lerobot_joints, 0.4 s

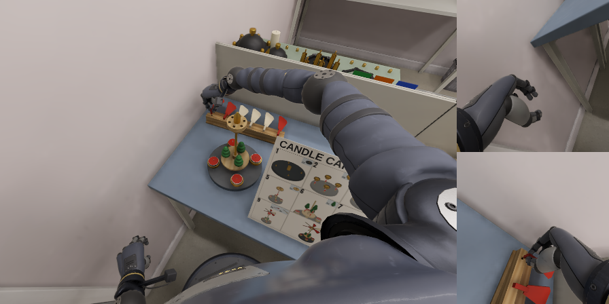R joints 76 26 -103 46 114 -29 -36, 729 -186 836, 11 -2 -99, 74 67 7, 0, tips 15 37 124, 16 55 125, 6 44 69, -10 40 61, -21 39 55. L joints -36 22 -21 114 -44 -36 64, 310 200 687, 26 2 -97, -96 -8 -26, 30, tips 15 -24 124, 23 -69 125, 7 -69 125, -10 -40 66, -21 -39 60. Torso joints 719. Base. Head -21 55. Camera 117 -26 1419, 53 -21 -82, -36 -93 0
{"right_j1.pos": 76.1, "right_j2.pos": 25.7, "right_j3.pos": -102.9, "right_j4.pos": 46.5, "right_j5.pos": 114.1, "right_j6.pos": -28.8, "right_j7.pos": -36.3, "right_grip.pos": 0, "right_thumb_x.pos": 15.3, "right_thumb_y.pos": 36.9, "right_thumb_z.pos": 124.0, "right_index_x.pos": 16.3, "right_index_y.pos": 55.2, "right_index_z.pos": 125.4, "right_middle_x.pos": 6.2, "right_middle_y.pos": 43.7, "right_middle_z.pos": 69.2, "right_ring_x.pos": -9.6, "right_ring_y.pos": 40.2, "right_ring_z.pos": 61.1, "right_little_x.pos": -20.5, "right_little_y.pos": 39.4, "right_little_z.pos": 55.0, "left_j1.pos": -36.1, "left_j2.pos": 22.0, "left_j3.pos": -21.4, "left_j4.pos": 114.1, "left_j5.pos": -43.9, "left_j6.pos": -36.1, "left_j7.pos": 64.4, "left_grip.pos": 31, "left_thumb_x.pos": 14.7, "left_thumb_y.pos": -23.9, "left_thumb_z.pos": 124.2, "left_index_x.pos": 23.3, "left_index_y.pos": -68.9, "left_index_z.pos": 125.4, "left_middle_x.pos": 6.5, "left_middle_y.pos": -69.1, "left_middle_z.pos": 125.3, "left_ring_x.pos": -10.1, "left_ring_y.pos": -39.9, "left_ring_z.pos": 66.0, "left_little_x.pos": -21.3, "left_little_y.pos": -38.8, "left_little_z.pos": 59.6, "t1.pos": 718.9, "forward.pos": 0.0, "left.pos": 0.0, "turn_left.pos": 0.0, "pan.pos": -21.3, "tilt.pos": 55.4}

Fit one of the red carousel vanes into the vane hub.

{"right_j1.pos": 94.5, "right_j2.pos": 29.1, "right_j3.pos": -120.8, "right_j4.pos": 64.4, "right_j5.pos": 95.2, "right_j6.pos": -25.7, "right_j7.pos": 9.0, "right_grip.pos": 0, "right_thumb_x.pos": 16.1, "right_thumb_y.pos": 44.7, "right_thumb_z.pos": 121.9, "right_index_x.pos": 18.1, "right_index_y.pos": 46.6, "right_index_z.pos": 122.5, "right_middle_x.pos": 6.3, "right_middle_y.pos": 43.8, "right_middle_z.pos": 64.9, "right_ring_x.pos": -9.6, "right_ring_y.pos": 40.7, "right_ring_z.pos": 57.8, "right_little_x.pos": -20.7, "right_little_y.pos": 39.9, "right_little_z.pos": 52.7, "left_j1.pos": -36.2, "left_j2.pos": 22.1, "left_j3.pos": -21.4, "left_j4.pos": 114.1, "left_j5.pos": -43.8, "left_j6.pos": -36.1, "left_j7.pos": 64.4, "left_grip.pos": 31, "left_thumb_x.pos": 14.7, "left_thumb_y.pos": -24.1, "left_thumb_z.pos": 123.9, "left_index_x.pos": 23.2, "left_index_y.pos": -69.0, "left_index_z.pos": 125.4, "left_middle_x.pos": 6.5, "left_middle_y.pos": -69.1, "left_middle_z.pos": 125.2, "left_ring_x.pos": -10.2, "left_ring_y.pos": -39.9, "left_ring_z.pos": 66.0, "left_little_x.pos": -21.0, "left_little_y.pos": -38.9, "left_little_z.pos": 59.7, "t1.pos": 718.9, "forward.pos": 0.0, "left.pos": 0.0, "turn_left.pos": 0.0, "pan.pos": -21.1, "tilt.pos": 55.4}
